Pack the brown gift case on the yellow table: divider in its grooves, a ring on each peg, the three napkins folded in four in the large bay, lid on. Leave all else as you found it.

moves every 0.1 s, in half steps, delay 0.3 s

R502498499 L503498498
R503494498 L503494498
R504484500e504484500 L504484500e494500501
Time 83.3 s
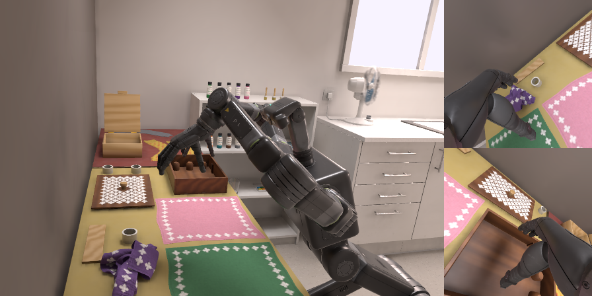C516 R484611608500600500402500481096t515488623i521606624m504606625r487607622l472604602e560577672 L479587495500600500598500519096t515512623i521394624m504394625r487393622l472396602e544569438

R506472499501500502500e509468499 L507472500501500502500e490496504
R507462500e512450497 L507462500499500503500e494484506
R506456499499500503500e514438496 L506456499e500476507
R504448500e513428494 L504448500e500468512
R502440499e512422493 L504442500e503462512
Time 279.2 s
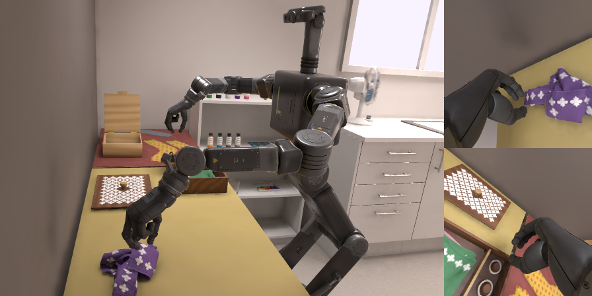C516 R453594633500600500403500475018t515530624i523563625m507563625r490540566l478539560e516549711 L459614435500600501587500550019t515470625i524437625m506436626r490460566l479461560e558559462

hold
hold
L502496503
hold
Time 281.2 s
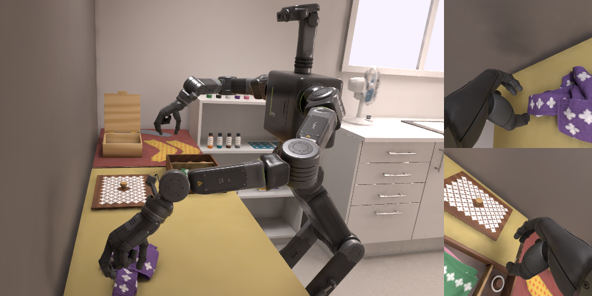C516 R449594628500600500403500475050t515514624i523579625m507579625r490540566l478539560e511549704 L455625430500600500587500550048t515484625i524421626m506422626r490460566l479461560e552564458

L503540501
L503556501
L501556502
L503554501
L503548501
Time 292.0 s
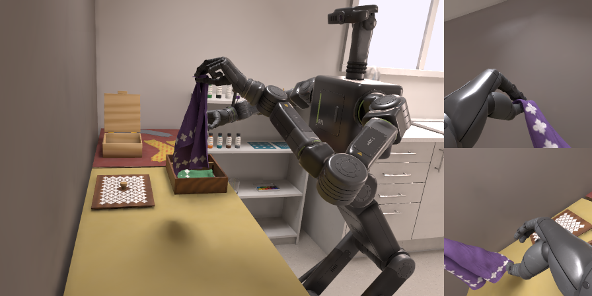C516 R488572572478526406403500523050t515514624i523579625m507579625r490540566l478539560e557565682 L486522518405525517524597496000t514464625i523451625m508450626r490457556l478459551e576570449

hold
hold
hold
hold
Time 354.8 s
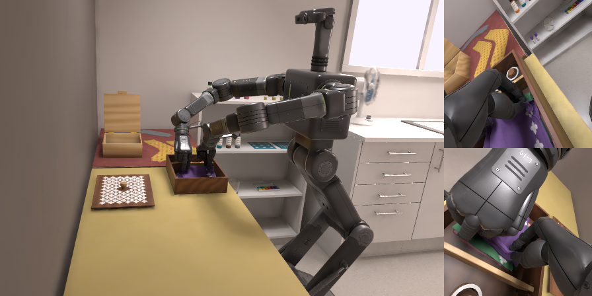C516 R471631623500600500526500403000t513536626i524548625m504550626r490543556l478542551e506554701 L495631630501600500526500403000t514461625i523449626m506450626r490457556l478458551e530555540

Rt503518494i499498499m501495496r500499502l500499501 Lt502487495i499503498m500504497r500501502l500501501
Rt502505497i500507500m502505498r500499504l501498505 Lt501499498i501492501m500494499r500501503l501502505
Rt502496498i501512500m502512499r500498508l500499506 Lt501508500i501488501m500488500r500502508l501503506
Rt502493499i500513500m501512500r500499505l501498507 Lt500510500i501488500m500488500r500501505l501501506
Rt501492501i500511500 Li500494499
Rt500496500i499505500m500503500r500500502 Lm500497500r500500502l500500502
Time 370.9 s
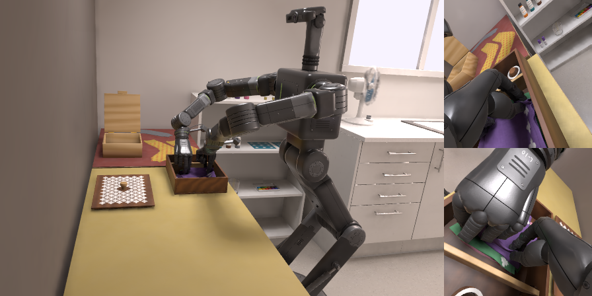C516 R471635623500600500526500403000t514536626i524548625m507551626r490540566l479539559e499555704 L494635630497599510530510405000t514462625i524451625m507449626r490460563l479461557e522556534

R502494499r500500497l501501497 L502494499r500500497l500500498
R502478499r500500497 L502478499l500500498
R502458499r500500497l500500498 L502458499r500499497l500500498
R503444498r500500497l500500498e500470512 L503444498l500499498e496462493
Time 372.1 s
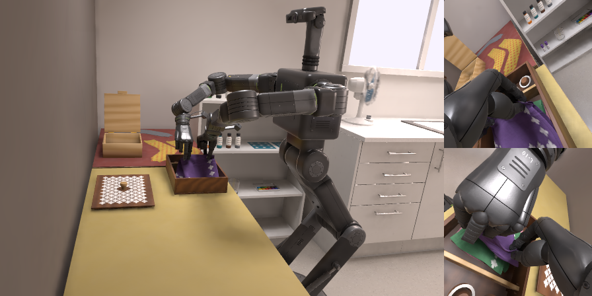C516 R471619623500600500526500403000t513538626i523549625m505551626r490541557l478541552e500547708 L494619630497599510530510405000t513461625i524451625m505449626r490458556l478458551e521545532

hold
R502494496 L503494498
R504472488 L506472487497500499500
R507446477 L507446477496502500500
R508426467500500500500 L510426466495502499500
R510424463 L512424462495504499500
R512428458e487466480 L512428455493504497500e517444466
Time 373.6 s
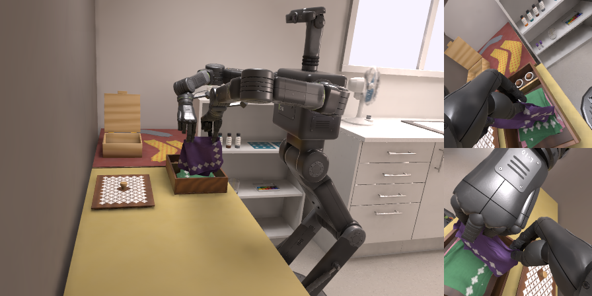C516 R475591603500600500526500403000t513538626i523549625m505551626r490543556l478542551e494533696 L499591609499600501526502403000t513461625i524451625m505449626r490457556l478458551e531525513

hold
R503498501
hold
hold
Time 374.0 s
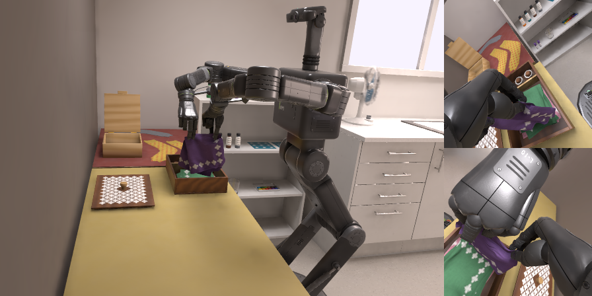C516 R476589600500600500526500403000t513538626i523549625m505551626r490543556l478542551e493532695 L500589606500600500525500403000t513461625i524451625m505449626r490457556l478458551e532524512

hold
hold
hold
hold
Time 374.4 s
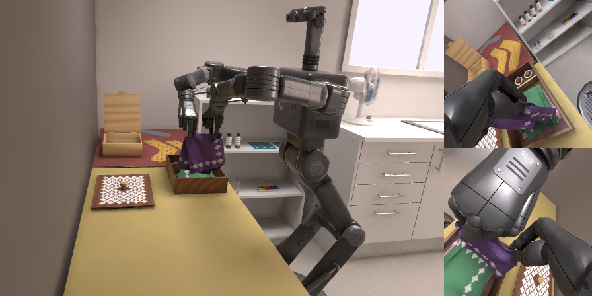C516 R476589600500600500526500403000t513538626i523549625m505551626r490543556l478542551e493532695 L500589606500600500525500403000t513461625i524451625m505449626r490457556l478458551e532524512

hold
hold
hold
hold
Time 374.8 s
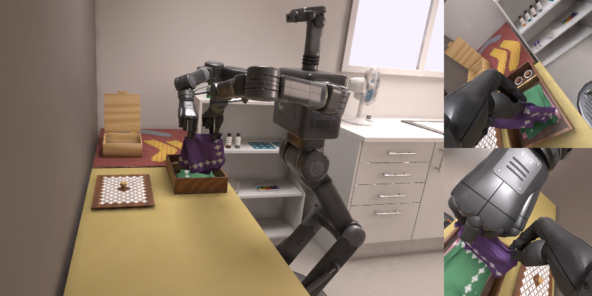C516 R476589600500600500526500403000t513538626i523549625m505551626r490543556l478542551e493532695 L500589606500600500525500403000t513461625i524451625m505449626r490457556l478458551e532524512

hold
hold
hold
hold
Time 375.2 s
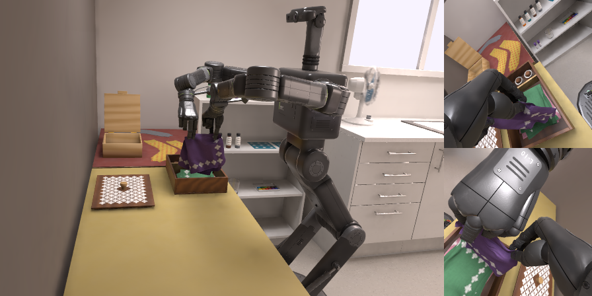C516 R476589600500600500526500403000t513538626i523549625m505551626r490543556l478542551e493532695 L500589606500600500525500403000t513461625i524451625m505449626r490457556l478458551e532524512

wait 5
R502496496 L502496496
R505488474 L505488474
R505478447 L508478448
R509474427 L512474427
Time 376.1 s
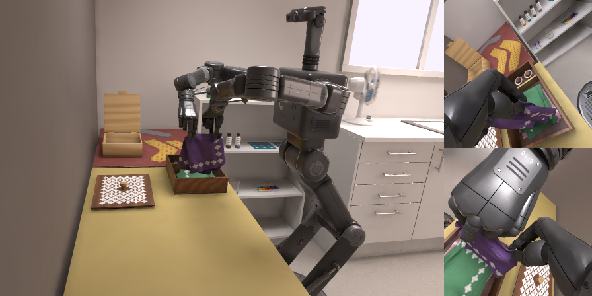C516 R476589600500600500526500403000t513538626i523549625m505551626r490543556l478542551e493532695 L500589606500600500525500403000t513461625i524451625m505449626r490457556l478458551e532524512

R514476419e484484435 L515478421
R518486419498502501500 L518488419
R519494420 L520496422
R521506424 L521506424
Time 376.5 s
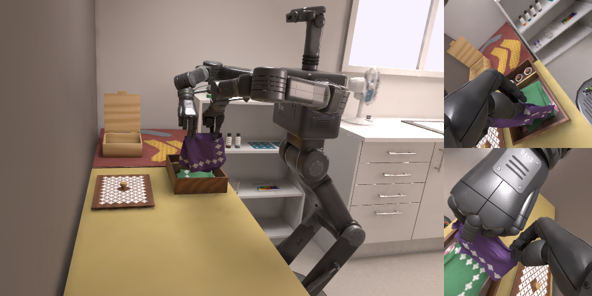C516 R477586590500600500526500403000t513538626i523549625m505551626r490543556l478542551e490530684 L501586596500600500526500403000t513461625i524451625m505449626r490457556l478458551e540525502

R518510430e492500432 L521510431
R515526448e496506448 L515528448e541518468
R509544473e497518469 L511546472e518520487
R502556499e498530492 L502558499e494518501
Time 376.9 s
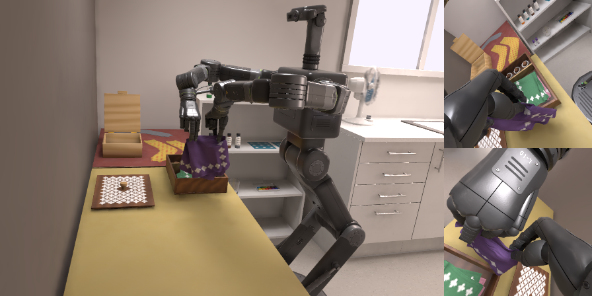C516 R481586574500600500525500403000t513538626i523549625m505551626r490543556l478542551e488530671 L505586581500600500526500403000t513461625i524451625m505449626r490457556l478458551e552528491

R496564521e498534508 L496564521
R489554544 L489552544
R485540560 L487538559
R483530571 L486530572
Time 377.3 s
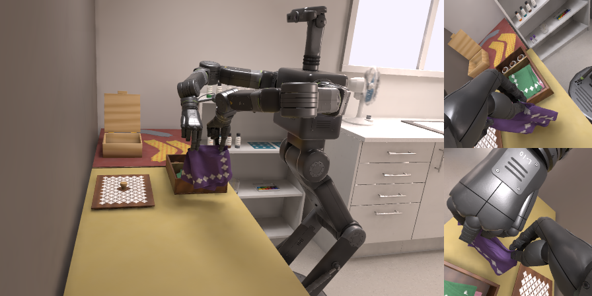C516 R482595569500600500525500403000t513538626i523549625m505551626r490543556l478542551e488534668 L506595576500600500525500403000t513461625i524451625m505449626r490457556l478458551e552532491

R483528576 L485530575
R482532574 L483532576
R483536571e512520554 L483536571e445514559
R483540569e512522547 L484540570
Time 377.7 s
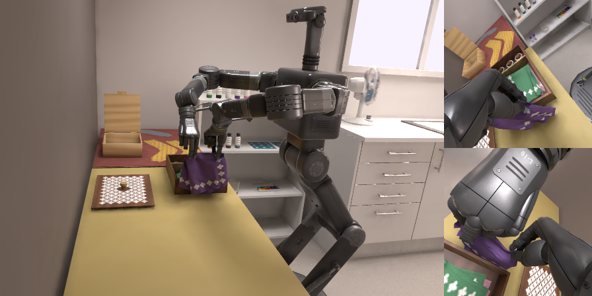C516 R479603581500600499525499403000t513538626i523549625m505551626r490543556l478542551e489539679 L503603587500600500525500403000t513461625i524451625m505449626r490457556l478458551e541535499

R483542569e514522546 L485542568
R485544568e517526546 L486542569
R485544568e517526543 L485544568
R484544566e517526539 L485544568
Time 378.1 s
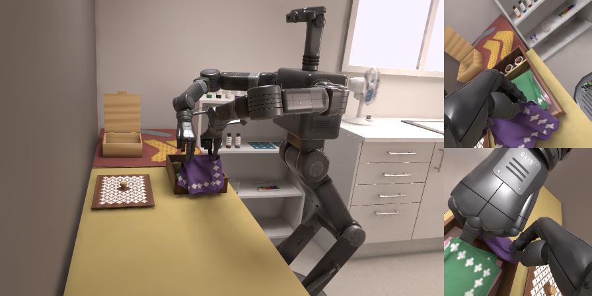C516 R475611594500600499525499403000t513538626i523549625m505551626r490543556l478542551e491544689 L499611601500600500525500403000t513461625i524451625m505449626r490457556l478458551e531538511

R486544565e517524536 L486544565
R485546563 L486546565
R485546563 L485546563
R486544558 L487544559
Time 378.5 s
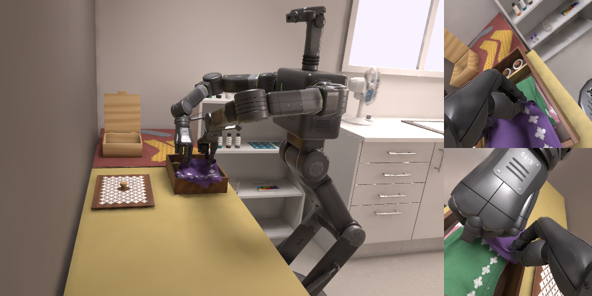C516 R472620608500600499525499403000t513538626i523549625m505551626r490543556l478542551e495548698 L496620614500600500525500403000t513461625i524451625m505449626r490457556l478458551e524545524

R488538549 L489538551
R493524530 L495522531
L499508510
R502498499 L502498499
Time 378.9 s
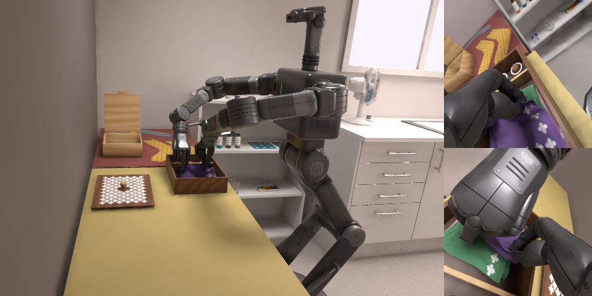C516 R469629620500600499525499403000t513538626i523549625m505551626r490543556l478542551e499554704 L493629627500600500525500403000t513461625i524451625m505449626r490457556l478458551e521552536

hold
hold
hold
R504464491 L504466491
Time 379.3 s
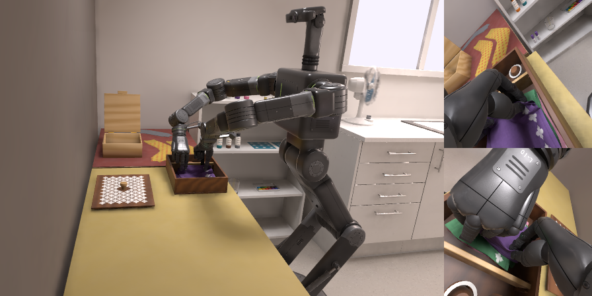C516 R468632623500600499525499403000t513538626i523549625m505551626r490543556l478542551e499554704 L492632629500600500525500403000t513461625i524451625m505449626r490457556l478458551e521554537

R506430480e493462500 L506432480e499452472
R508400467e489448497 L509402469
R514398461e488448491 L514398461
R516396453e487452487 L516396453
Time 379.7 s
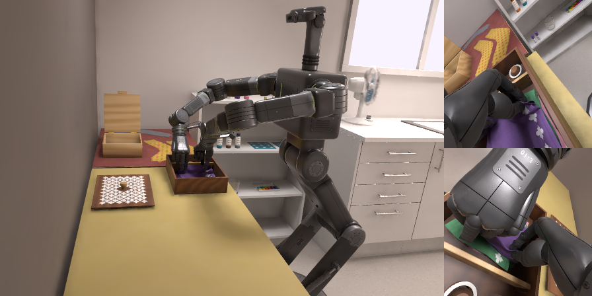C516 R468628622500600499525499403000t513538626i523549625m505551626r490543556l478542551e499551705 L492628629500600500526500403000t513461625i524451625m505449626r490457556l478458551e521550535

R516398446e484456474 L516398446
R516400441e483454468 L517400440
R516402438e484454465 L517402440
R520412436e482460459 L520414436
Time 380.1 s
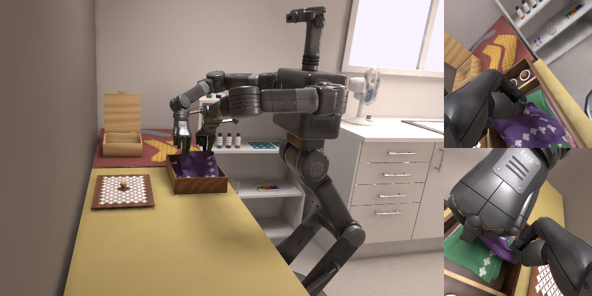C516 R470609614500600499525499403000t513538626i523549625m505551626r490543556l478542551e496541702 L494609621500600500526500403000t513461625i524451625m505449626r490457556l478458551e524537524

R522422428e481464450 L523424430
R525450414e478470434 L525450414
R527474399e476478419 L527472402
R529492391e477488409 L529494391
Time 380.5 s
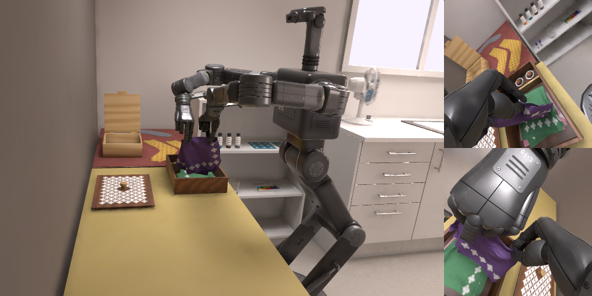C516 R473591602500600499525500403000t513538626i523549625m505551626r490543556l478542551e493533695 L497591609500600500526500403000t513461625i524451625m505449626r490457556l478458551e531528512

R531498390e483494400 L531500390
R531500390e488496400 L531500390
R532502391e493498396 L532502391
R530506392e497500396 L532508391
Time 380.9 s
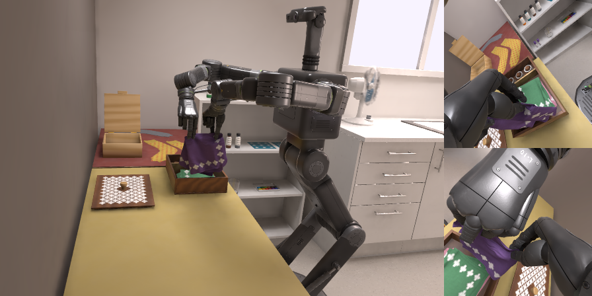C516 R478586583500600500525500403000t513538626i523549625m505551626r490543556l478542551e489530678 L502586589500600500526500403000t513461625i524451625m505449626r490457556l478458551e546528496

R530512392e505508394 L530514392
R529518393e511514392 L529518393
R529518393e519516392 L529518393
R528520396e525526391 L530518395
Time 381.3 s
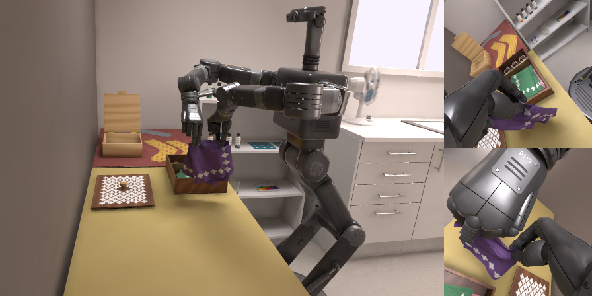C516 R484587561500600500525500403000t513538626i523549625m505551626r490543556l478542551e489529657 L508587568500600501526501403000t513461625i524451625m505449626r490457556l478458551e564532484

R529520398e531544394 L529520398
R525524407e537558403 L525524407
R521530424e538554416 L521530424
R513544457 L513546457
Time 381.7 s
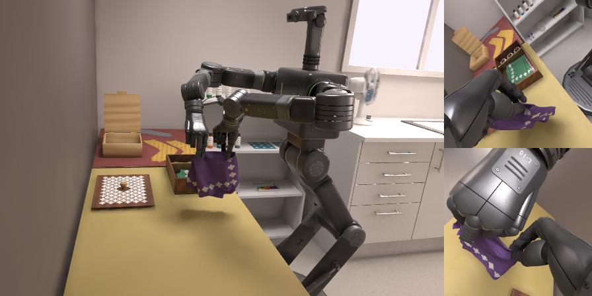C516 R490591540500600500525500403000t513538626i523549625m505551626r490543556l478542551e493535636 L514591546500600501526501403000t513461625i524451625m505449626r490457556l478458551e582536478

R505558492 L505560490
R494562525e496550512 L495562522
R488560542e489550532 L490558541
R487552552 L488552554
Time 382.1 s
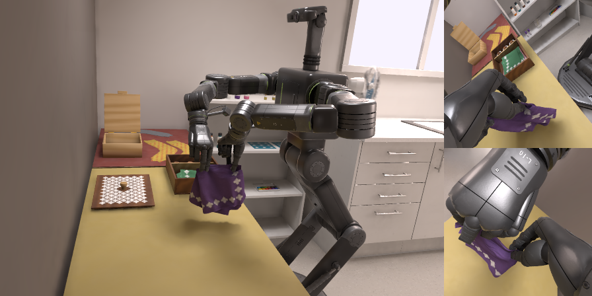C516 R493599526500600500525500403000t513538626i523549625m505551626r490543556l478542551e499544626 L518599533500600501526501403000t513461625i524451625m505449626r490457556l478458551e588539477

R488550557 L489550558
R487550559 L488550561
R487550559 L488550561
R487552559 L487550559
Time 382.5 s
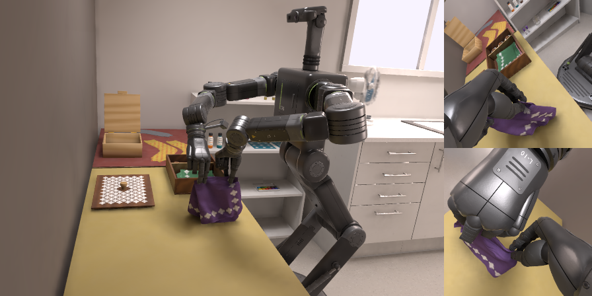C516 R491610534500600499525499403000t513538626i523549625m505551626r490543556l478542551e496553634 L515611540500600500525500403000t513461625i524451625m505449626r490457556l478458551e580542478

R487552559 L487552559e444522523
R487552559 L487552559e443522526
R486552558 L488552557e447522525
R487554555 L488554557
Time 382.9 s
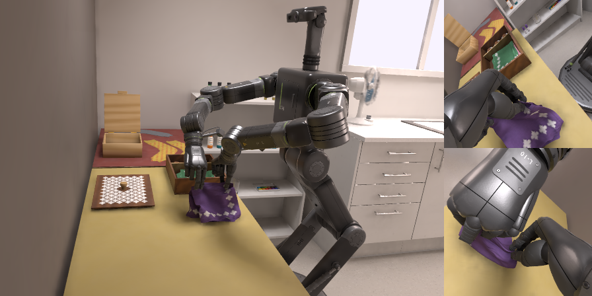C516 R488621545500600499525499403000t513538626i523549625m505551626r490543556l478542551e494559644 L512621552500600500525500403000t513461625i524451625m505449626r490457556l478458551e570547482

R488554554e501524537 L488554554
R489552551 L490552553
R490546546 L490546546
R493530527 L494530529
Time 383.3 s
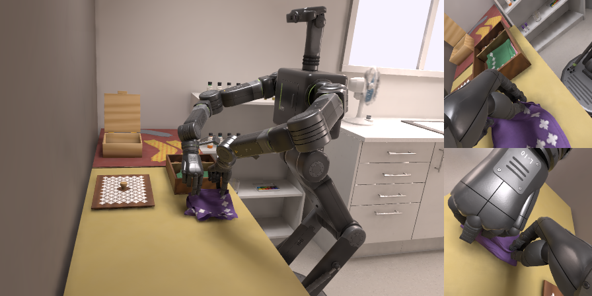C516 R485632556500600499525499403000t513538626i523549625m505551626r490543556l478542551e493564653 L510632562500600500525500403000t513461625i524451625m505449626r490457556l478458551e559552488

hold
hold
hold
R501498502
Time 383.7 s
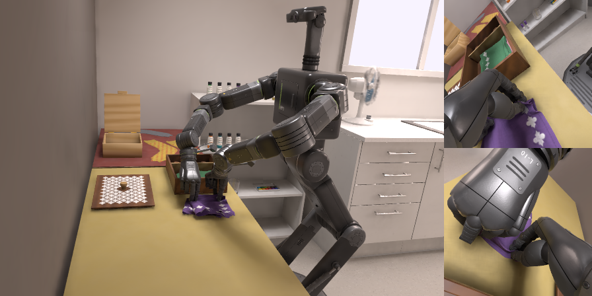C516 R484640563500600499525499403000t513538626i523549625m505551626r490543556l478542551e494568657 L508640570500600500525500403000t513461625i524451625m505449626r490457556l478458551e554556492

hold
Lt504483493i498507497m501508495r500500501
Lt503495497i500497500m501499498r500501502l501501503
L503500501t502508499i501486501m501488499r500501505l501502507
Lt502513500i500487500m501485500r500502505l500501505
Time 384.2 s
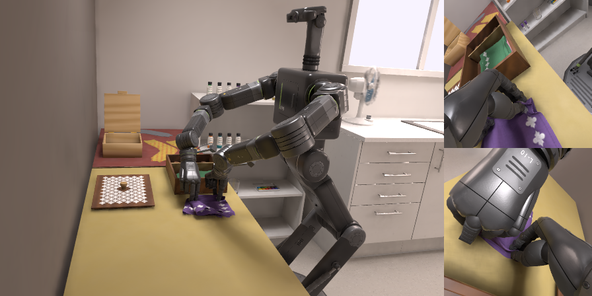C516 R484640563500600500525500403000t513538626i523549625m505551626r490543556l478542551e494568657 L508640570500600500525500403000t513461625i524451625m505449626r490457556l478458551e554556492

Lt501514501i499486500m501486500l500501502
Lt500507501i500492500m500494500r500500502l500500502
Li500496500r500500502
Lr500500502
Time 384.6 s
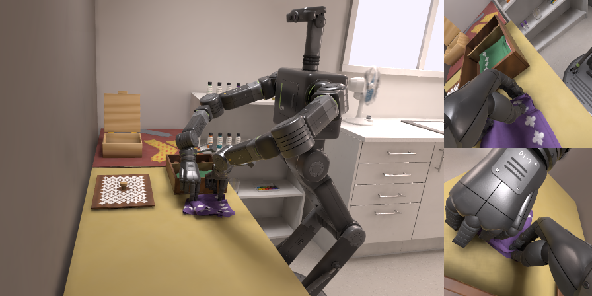C516 R484640563500600500525500403000t513538626i523549625m505551626r490543556l478542551e494568657 L508640569500600500525500403018t515470624i524439626m506436625r490459561l478460557e554556492

L501484502r500500502l500500501
L502462499r500500502
L507452489
L518460472500504500500r500501501l501501501
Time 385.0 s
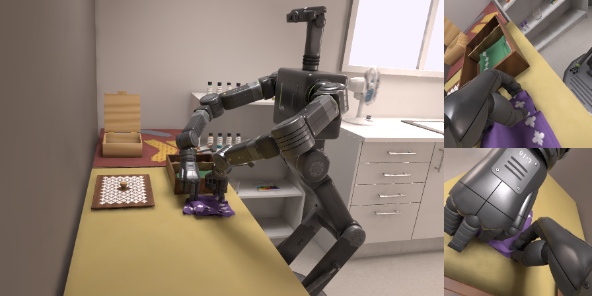C516 R484640563500600500525500403000t513538626i523549625m505551626r490543556l478542551e494568657 L508640569500600500525500403027t515474625i524433625m506432625r490459564l478460559e554556492

L527478456500506500500r500501501
L533490442500508500500e551490471
L534502437499508498500e552492473
L534508437497508499500e553494475
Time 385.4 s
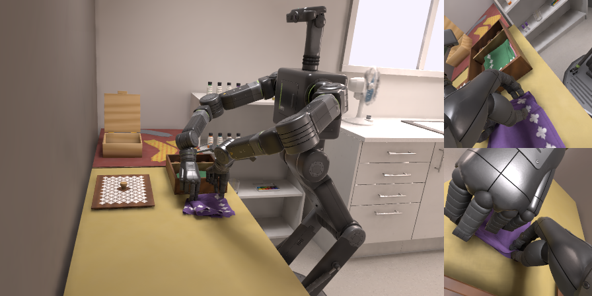C516 R484640563500600499525500403000t513538626i523549625m505551626r490543556l478542551e494568657 L510632566500600500524500403027t515474625i524433625m506432625r490459566l479461560e560552487

L530516442e549500480
L526520447500502500500e544504485
L518518461
L512510481
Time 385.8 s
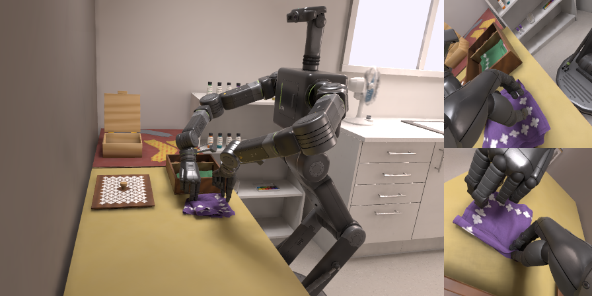C516 R484640563500600500525500403000t513538626i523549625m505551626r490543556l478542551e494568657 L516633553500600499519499402027t515474625i524433625m506432625r490460566l479461560e570551482

hold
hold
hold
hold
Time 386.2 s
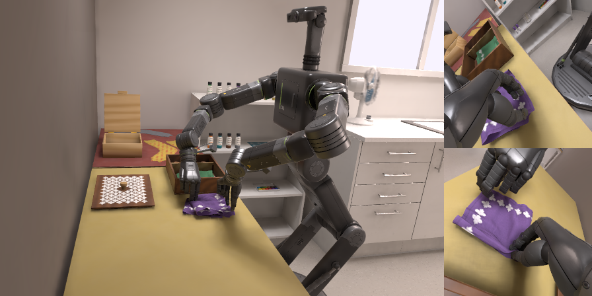C516 R484640563500600500525500403000t513538626i523549625m505551626r490543556l478542551e494568657 L519636547500600500519500402027t515474625i524433625m506432625r490460566l479461560e574552481

hold
L500498504
hold
L499498505
hold
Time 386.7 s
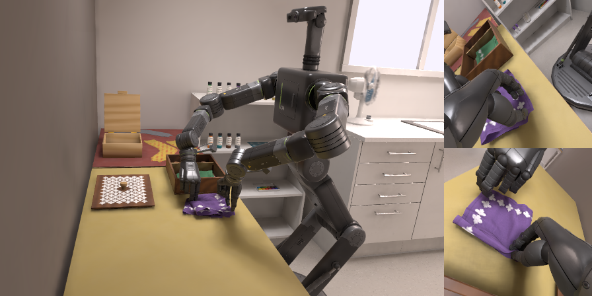C516 R484640563500600500525500403000t513538626i523549625m505551626r490543556l478542551e494568657 L519636547500600500519500402027t515474625i524433625m506432625r490460566l479461560e574552481

hold
hold
L503518501
L503536501
L504534502
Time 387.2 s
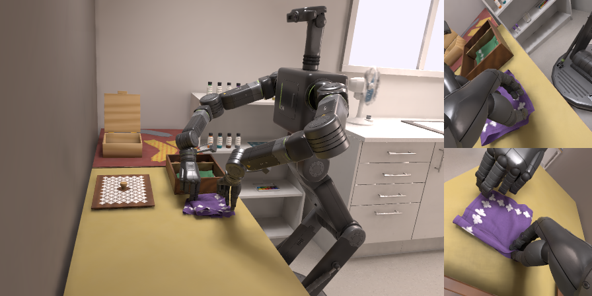C516 R484640563500600500525500403000t513538626i523549625m505551626r490543556l478542551e494568657 L519636547500600500519500402027t515474625i524433625m506432625r490460566l479461560e574552481

hold
hold
Lt500500499i500499500
Lt500496499i500502500m500502500
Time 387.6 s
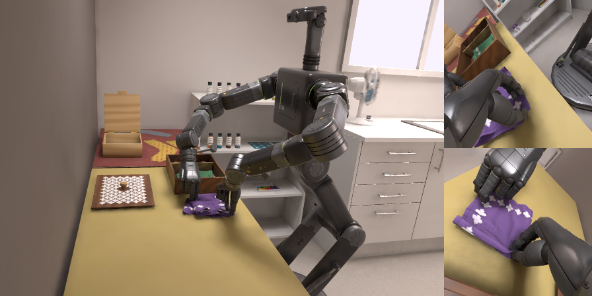C516 R484640563500600500525500403000t513538626i523549625m505551626r490543556l478542551e494568657 L519641547500600500519500402026t515474625i524433625m506433625r490460566l479461560e573554482

Lt500494500i500504500m500504501
Lt500496500
Lt500496500i500504500m500504500
Lt500495500i500504500m500504500
Li500504500m500504500
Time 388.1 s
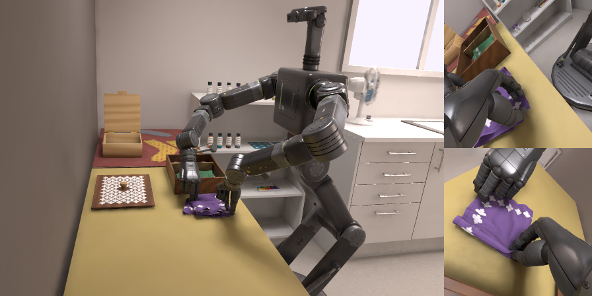C516 R484640563500600500525500403000t513538626i523549625m505551626r490543556l478542551e494568657 L519641547500600500519500402020t515470624i524436625m506436625r490460566l479461560e573554482

Lt500495500i500504500m500504500
Lt500495500i500504501m500504501
Lt500494499i500504500m500504500
Lt500494500i500506500m500505501
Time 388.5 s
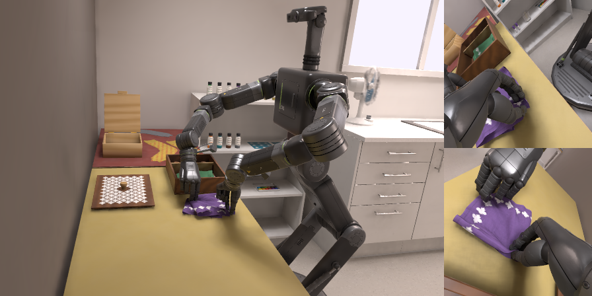C516 R484640563500600500525500403000t513538626i523549625m505551626r490543556l478542551e494568657 L519641547500600500519500402012t515467625i524441625m506440625r490460566l479461560e573554482

Lt500494500i500506500m500505500
Lt501495500i500506499m500505500
Lt501492499i500506498m500500499
Lt501494498i499503499m500502499
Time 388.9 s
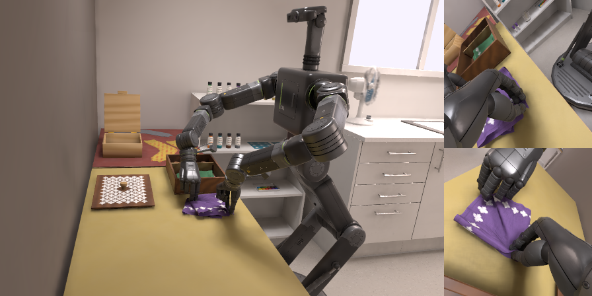C516 R484640563500600500525500403000t513538626i523549625m505551626r490543556l478542551e494568657 L519641547500600500519500402001t514462625i524447626m506445625r490460566l479461560e573554482

Lt502488496i498505499m500505498r500500498l500499498
Lt503483493i497507497m499508496r500500497l501500497
Lt503482493i498508497m499509496r500500497l501500497
Lr500500497l501500497
